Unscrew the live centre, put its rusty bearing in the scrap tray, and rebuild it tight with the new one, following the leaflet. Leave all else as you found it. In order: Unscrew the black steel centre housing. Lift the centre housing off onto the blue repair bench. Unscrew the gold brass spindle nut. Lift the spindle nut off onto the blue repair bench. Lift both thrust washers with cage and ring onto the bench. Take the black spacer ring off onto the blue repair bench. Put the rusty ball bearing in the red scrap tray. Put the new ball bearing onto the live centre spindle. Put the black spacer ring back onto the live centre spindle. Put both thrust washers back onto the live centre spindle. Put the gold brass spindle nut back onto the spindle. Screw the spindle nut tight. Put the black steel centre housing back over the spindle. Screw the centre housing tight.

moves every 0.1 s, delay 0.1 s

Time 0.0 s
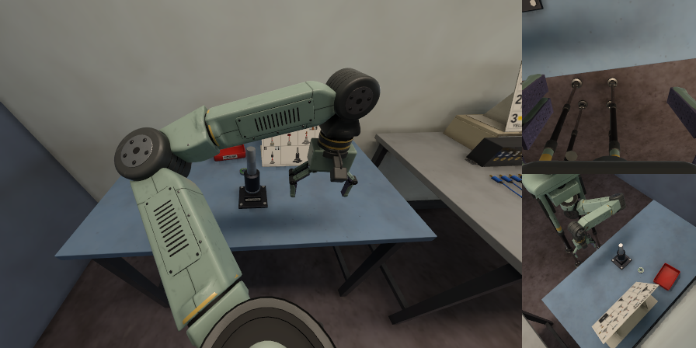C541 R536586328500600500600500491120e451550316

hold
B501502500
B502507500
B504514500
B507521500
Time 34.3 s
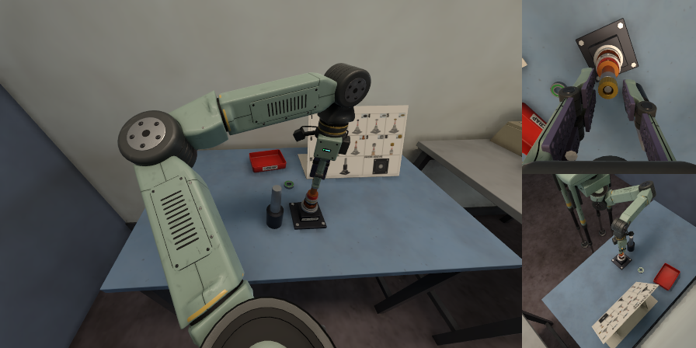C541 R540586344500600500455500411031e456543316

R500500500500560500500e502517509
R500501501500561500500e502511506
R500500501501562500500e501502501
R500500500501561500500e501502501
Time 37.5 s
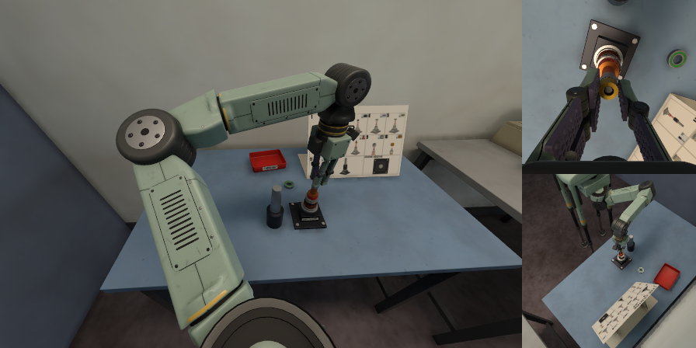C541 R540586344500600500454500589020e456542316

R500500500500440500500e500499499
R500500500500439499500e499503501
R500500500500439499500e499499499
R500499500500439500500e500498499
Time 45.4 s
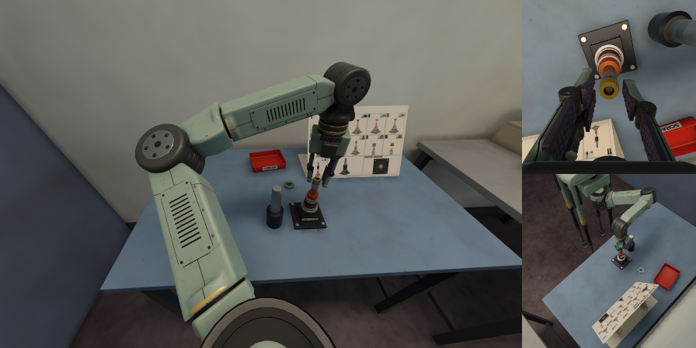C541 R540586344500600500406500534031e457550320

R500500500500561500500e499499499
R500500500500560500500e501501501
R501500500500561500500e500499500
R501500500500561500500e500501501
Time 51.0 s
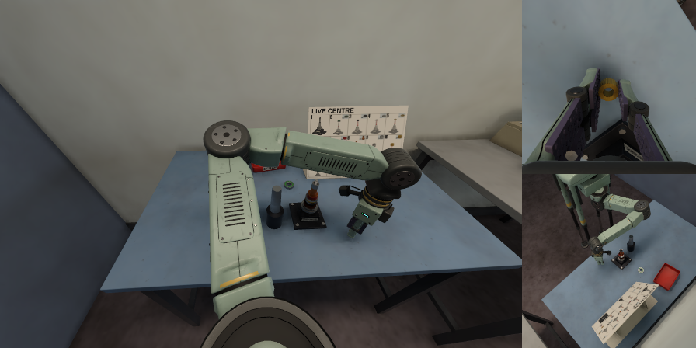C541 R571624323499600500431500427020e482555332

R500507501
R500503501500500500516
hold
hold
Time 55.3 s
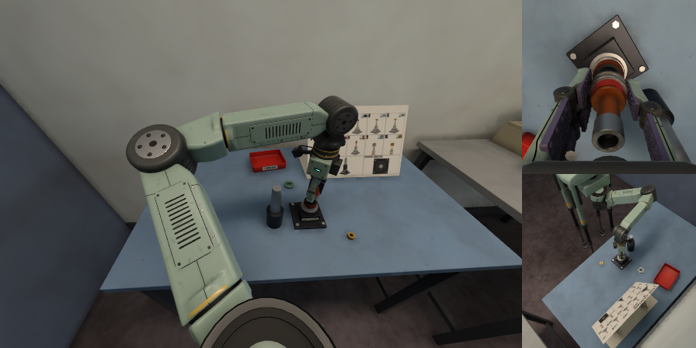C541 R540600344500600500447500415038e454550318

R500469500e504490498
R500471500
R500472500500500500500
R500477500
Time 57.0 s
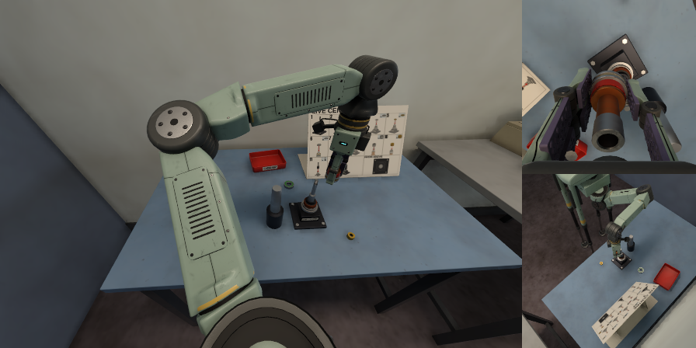C541 R553585344500600500447500415038e467541322

R531546501e522518516
R526549501e519521515
R520552501
R514552500
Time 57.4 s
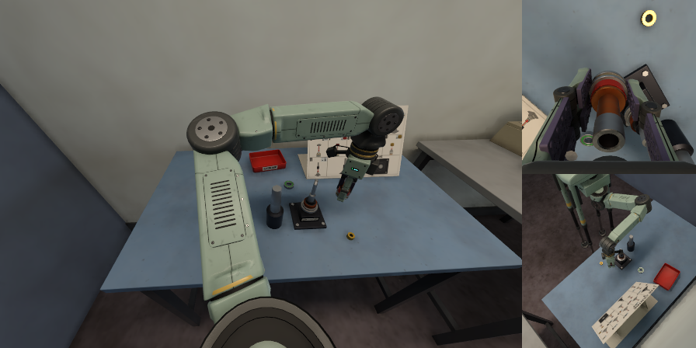C541 R566606345500600500447499415038e477549329

R508545500
R503537500
R501524500
R500513499
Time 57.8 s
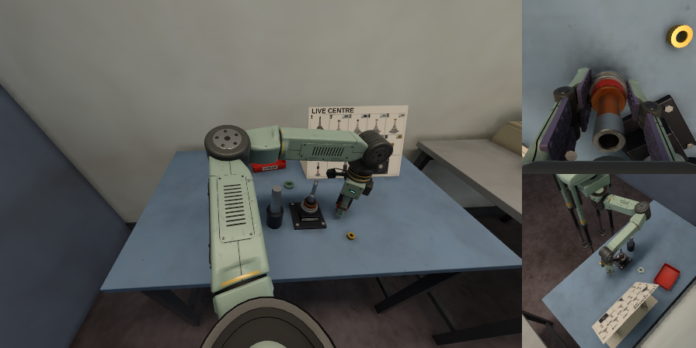C541 R570625345500600500447500415038e481558332

R500506499
R500503500500500500517
hold
hold
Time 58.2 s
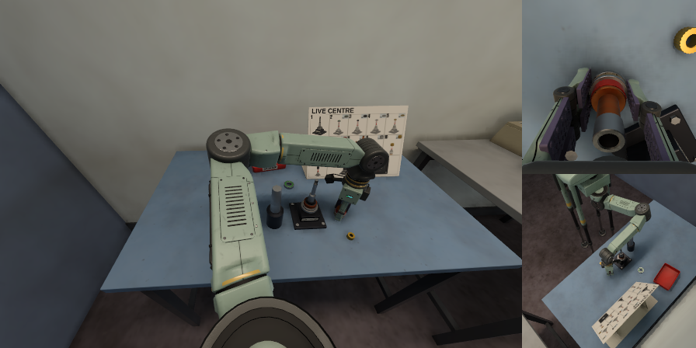C541 R570629345500600500447500415040e481559333

R499501500
hold
hold
hold
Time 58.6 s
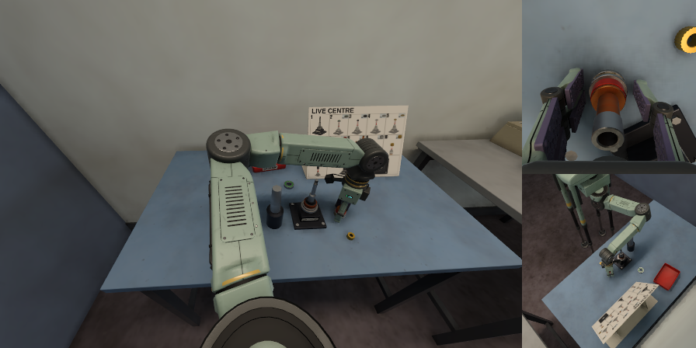C541 R570629345500600500447500415055e481559333

hold
R500491500
R500480500
R500464500
R500452500
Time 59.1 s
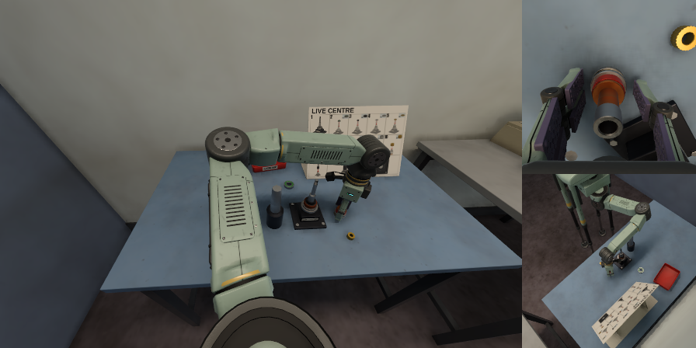C541 R570625345500600500447500415055e481557332

R499446500e501479493
R496445500500500500497
R485450499
R473457498500500501494
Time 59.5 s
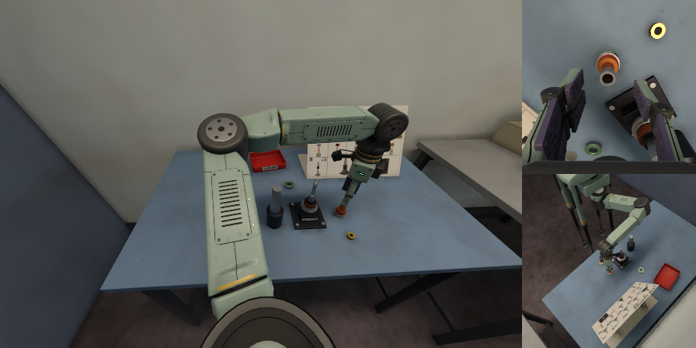C541 R569603345501600500447501415055e480548329

R463463498
R458467498499500500497
R456470498e465494482
R459476498e469498483
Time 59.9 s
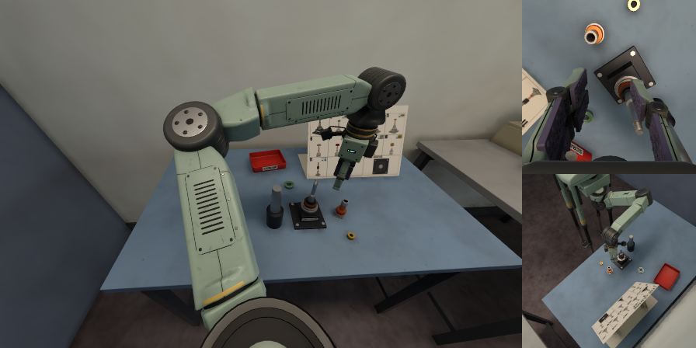C541 R555586344501600500447501415046e469541322

R467496498500500501500e474504488
R477518499
R488538500
R496549500
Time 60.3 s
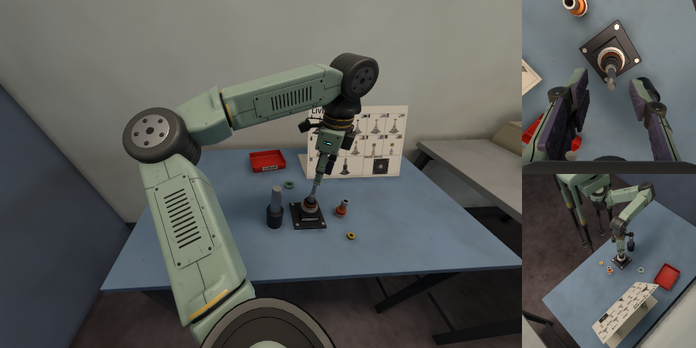C541 R541584344501600501447501415046e457543317

R500548500
R500540500
R500529499e498516505
R500518500
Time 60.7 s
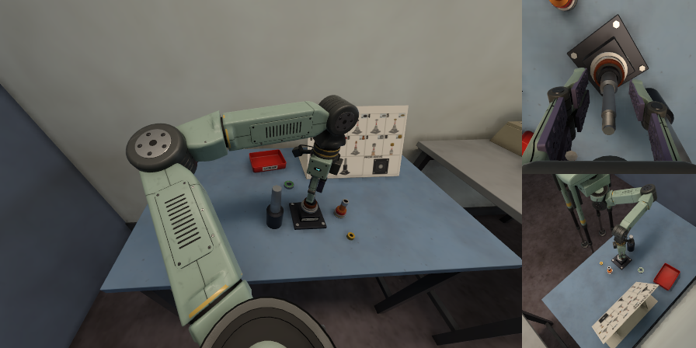C541 R540603344500600500447500415046e454550318

R500509500
hold
hold
R500499500500500500460
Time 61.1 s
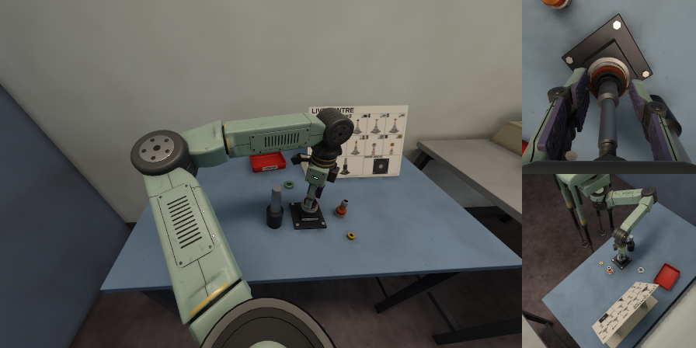C541 R540608344500600500447500415046e453553319

R500500500500500500460
R500500500500500500460
R500500500500500500460
R500500500500500500465
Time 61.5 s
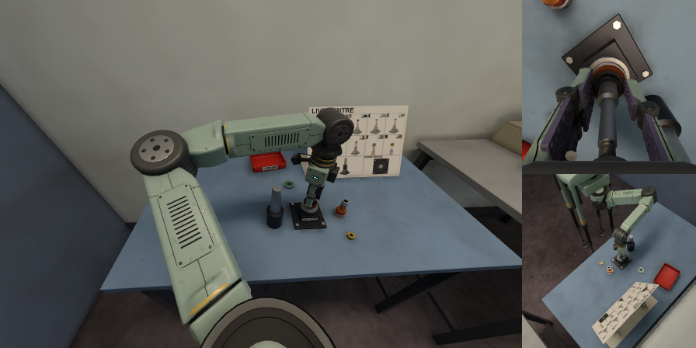C541 R540608344500600500447500415031e453553319

hold
hold
hold
hold
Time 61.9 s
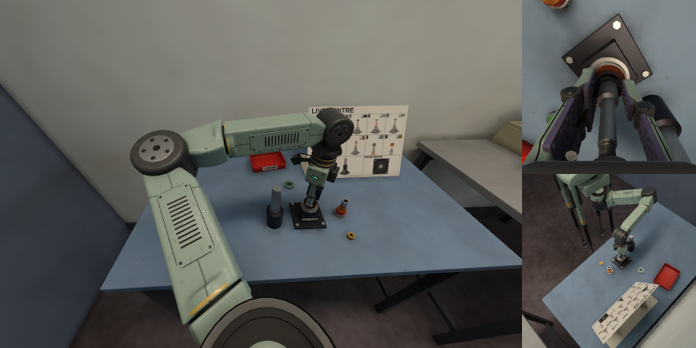C541 R540608344500600500447500415028e453553319

hold
hold
hold
R500491500
R500481500
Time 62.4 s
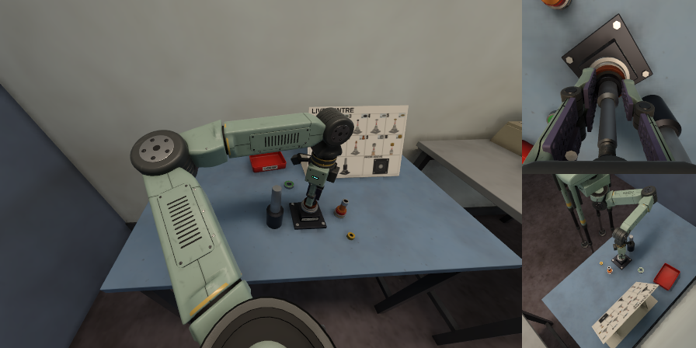C541 R540608344500600500447500415028e453553319

R500473500
R500468500
R500465500
R500465500
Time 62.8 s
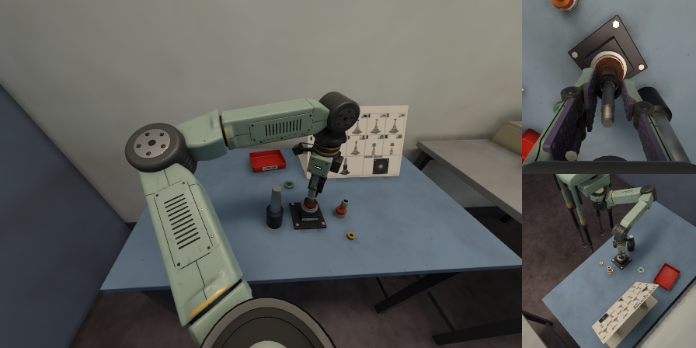C541 R540600344500600500447500415028e454548318

R500465500
R502466502
R511473509e517490505
R521483518
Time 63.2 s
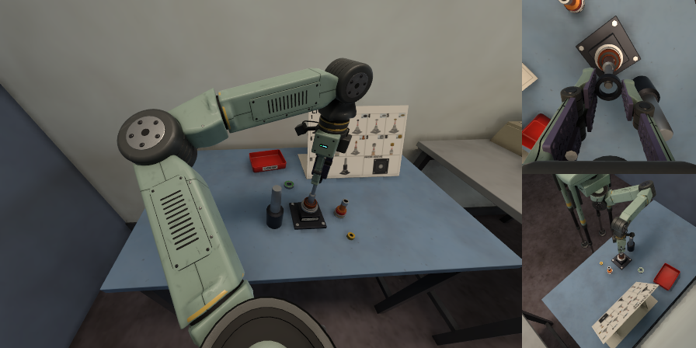C541 R540583344500600500447500415028e457541316

R528505525
R530526527
R529538527
R527543525
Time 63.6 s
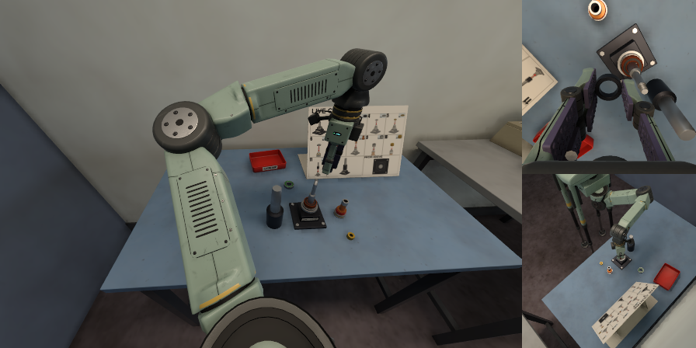C541 R551583353500600499447499415028e469542322

R524548521
R520552518e514528515
R514554513
R509554509
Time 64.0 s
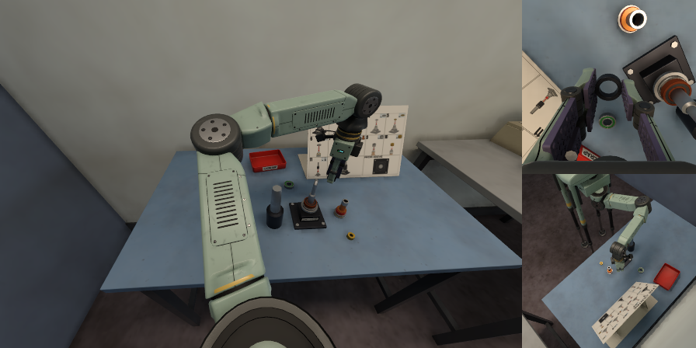C541 R562603362500600499447499415028e478551330

R505551505
R502542502
R500529500
R500516499
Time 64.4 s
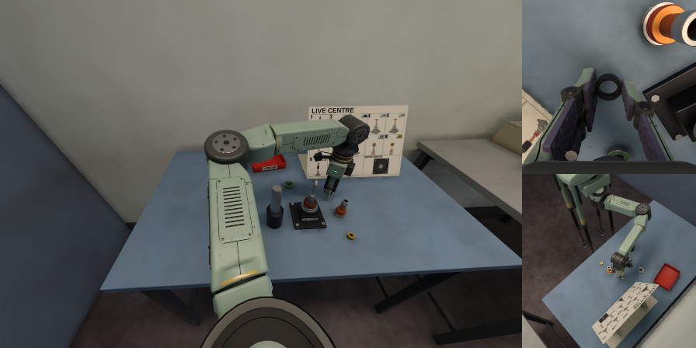C541 R564624365500600500447500415028e480561333

R500507499
R500503500500500500516
hold
hold
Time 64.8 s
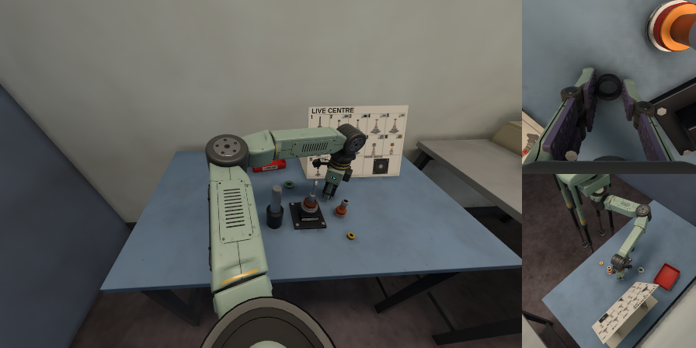C541 R564628365500600500447500415029e480563333

hold
hold
hold
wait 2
R500491500
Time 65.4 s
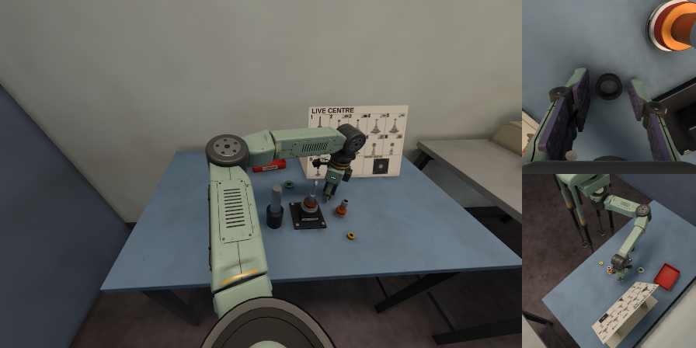C541 R564628365500600500447500415044e480563333

R500479500
R500463500
R499451500
R500445499
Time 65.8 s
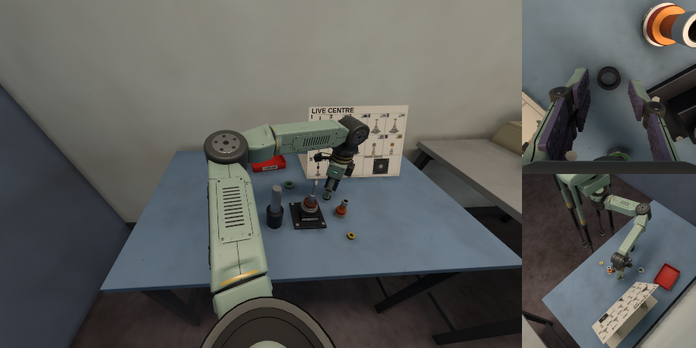C541 R564619365500600500447500415044e480559332

R500442499
R499444498e506478493
R495446496500500500504
R486452487
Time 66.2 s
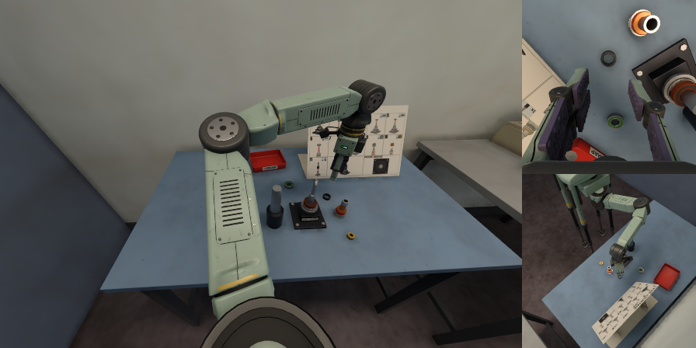C541 R564595365500600500447500415044e482548329

R475462478500500500507
R465478470
R460494466499500501505
R461513466
